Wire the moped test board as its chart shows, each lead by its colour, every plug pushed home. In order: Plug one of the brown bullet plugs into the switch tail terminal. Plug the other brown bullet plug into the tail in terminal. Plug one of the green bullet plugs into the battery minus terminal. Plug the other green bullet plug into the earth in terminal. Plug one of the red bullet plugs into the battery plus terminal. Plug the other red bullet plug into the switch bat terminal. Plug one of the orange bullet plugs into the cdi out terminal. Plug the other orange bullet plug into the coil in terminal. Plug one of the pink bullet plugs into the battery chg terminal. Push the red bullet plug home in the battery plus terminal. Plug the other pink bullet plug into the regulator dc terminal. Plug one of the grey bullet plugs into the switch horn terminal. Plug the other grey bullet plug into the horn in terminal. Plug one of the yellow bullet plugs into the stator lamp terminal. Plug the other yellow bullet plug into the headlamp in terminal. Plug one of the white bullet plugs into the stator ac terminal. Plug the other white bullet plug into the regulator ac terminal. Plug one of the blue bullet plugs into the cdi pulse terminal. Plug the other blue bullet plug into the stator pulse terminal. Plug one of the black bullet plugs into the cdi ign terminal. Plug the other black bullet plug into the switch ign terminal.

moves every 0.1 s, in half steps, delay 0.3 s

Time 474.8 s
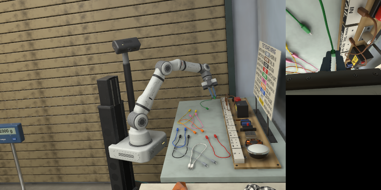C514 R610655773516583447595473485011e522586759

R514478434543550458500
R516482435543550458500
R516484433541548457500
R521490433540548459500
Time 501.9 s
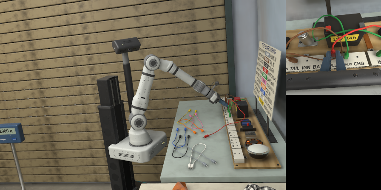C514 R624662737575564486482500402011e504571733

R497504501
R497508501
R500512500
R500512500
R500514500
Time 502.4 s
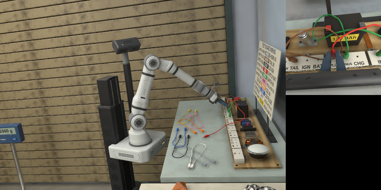C514 R623663737575564486482500402011e504571733

R500518500
R503522499
R504526500
R506518501
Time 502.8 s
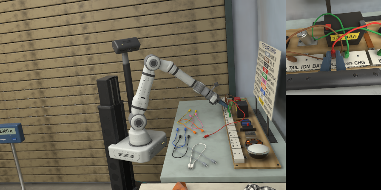C514 R623664737576563486481500402011e505571733

R506520501
R506524501
R506528501
R509530500
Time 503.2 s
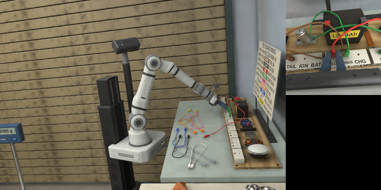C514 R623666737576564486481500402011e506572734

R509534500
R509538500
R509542500
R511546500
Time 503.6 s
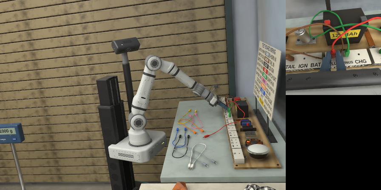C514 R623667737577563486481500402011e507572734

R504504500499500502500
hold
hold
hold
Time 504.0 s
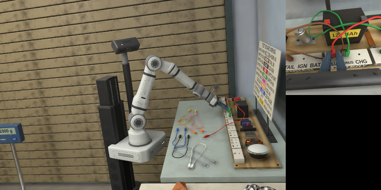C514 R624668737577562485481500402011e508573734

hold
hold
R500500500500500500500
hold
hold
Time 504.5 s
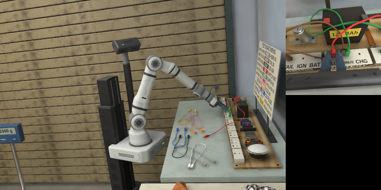C514 R624668737577562485481500402011e507573734

hold
R500500500500500500510
R500500500500500500509
hold
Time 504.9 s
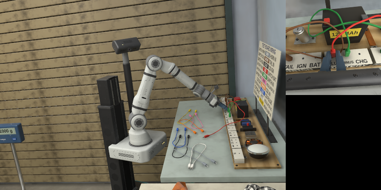C514 R624668737577562485481500402011e507572734

hold
R496494500
R488476503
R473452506
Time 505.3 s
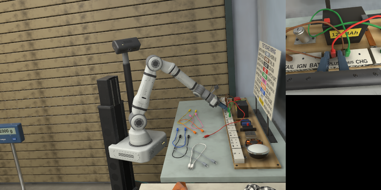C514 R624668737577562485481500402020e507572734

R450424504496500498500
R431410498487504501506
R418410483466512503500
R418424464449520510500
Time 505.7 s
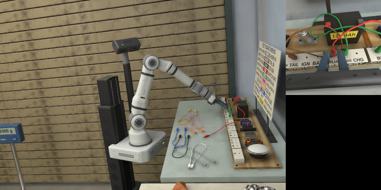C514 R620662737577562485481499402020e502571733

R424442440441526520500
R432460422442528533500
R444478410445528546500
R453490407453528556500
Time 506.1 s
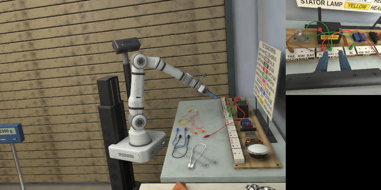C514 R603644732572558462473473408026e483566732

R462500409463528564500
R467506411474526569500
R473512414487522573500
R478516416497518575500
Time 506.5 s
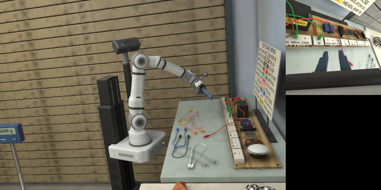C514 R592639714543557430474434430026e484566732

R482520418508516576500
R483524420520512574500
R485528421530508570500
R485532421538506567500
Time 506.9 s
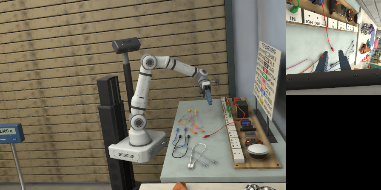C514 R587642696500563422504422437026e499569732

R486538422545502561500
R487548424552500556500
R486558428555496548500
R487566435550496540500
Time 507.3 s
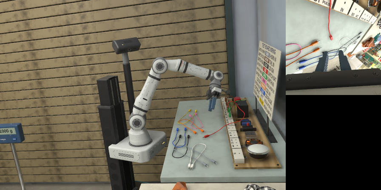C514 R584647682466569436530444423026e516576725

R486564452535496524500
R488554473520498513500
R491538490
R498524495
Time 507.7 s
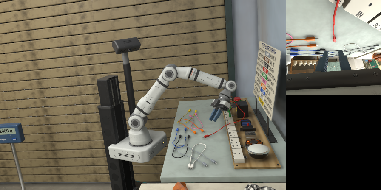C514 R581659667441571462544489411026e530588712

hold
hold
hold
hold
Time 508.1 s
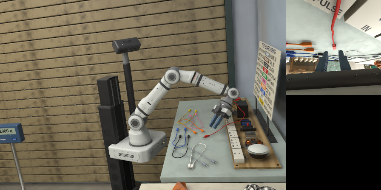C514 R580668663436570468545501411026e534592707

R472516485502498495495
R449530473504496491500
R449534473505496489500
R470534484505496489500
R484530491
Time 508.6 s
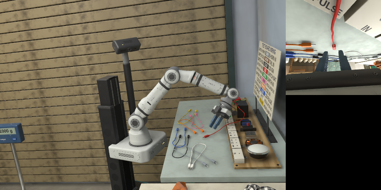C514 R578670662438571468546500411023e533591707

R489520495
R496512498
R498504499500500500479
hold
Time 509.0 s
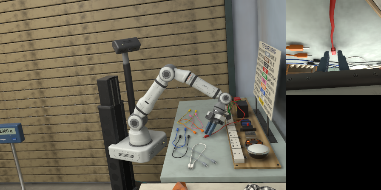C514 R570676658443576469548500412021e527586705

hold
hold
hold
hold
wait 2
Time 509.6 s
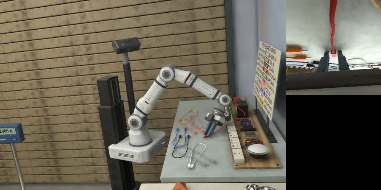C514 R570678658443576469548500412021e527587705

R500498500
R501486503
R502470505
R509444519
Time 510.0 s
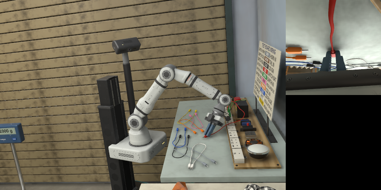C514 R570678658443576469548500412011e527587705

R518426534495500496500
R531418559481502483500
R540422579465502465500
R548432594458504451500
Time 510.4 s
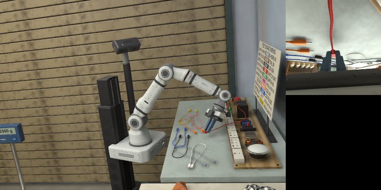C514 R571670660444577469548499412011e525585707

R551444597460504443500
R555458594467502437500
R555466594473500431500
R555472592484500427500
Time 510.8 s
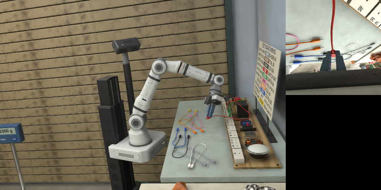C514 R580655677464579451541466416011e516577718

R558476591493498427500
R561480590504496427500
R562484593513494427500
R565488594524490430500
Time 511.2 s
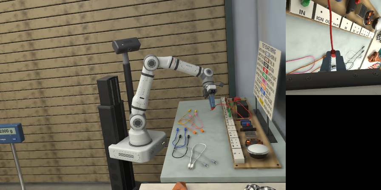C514 R591648697504578437516437424011e503571729

R568492598535486435500
R574496600545484443500
R578502605552484451500
R579514603554484463500
